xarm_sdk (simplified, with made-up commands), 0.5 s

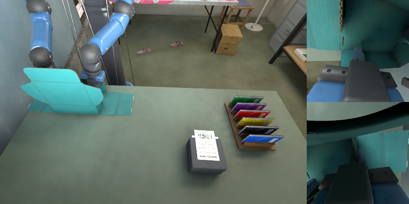R 473 -70 859, 34 2 -94, 5 -100 0, 7. L 392 91 875, 1 -21 -98, 5 -98 21, 0. Base. Camera 880 422 1455, -60 -4 -80, -8 100 1
right.set_servo_cartesian([473.4, -70.0, 858.7, -179.7, -19.8, 2.8])
right.set_gripper_position(63)
left.set_servo_cartesian([391.8, 91.5, 874.8, 168.1, -0.1, 2.7])
left.set_gripper_position(0)
base.move(0.0, 0.0, 0.0)

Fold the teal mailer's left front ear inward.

right.set_servo_cartesian([473.0, -71.4, 847.9, -179.9, -19.3, 3.0])
right.set_gripper_position(60)
left.set_servo_cartesian([410.9, 118.0, 892.6, 168.0, -14.9, 2.3])
left.set_gripper_position(344)
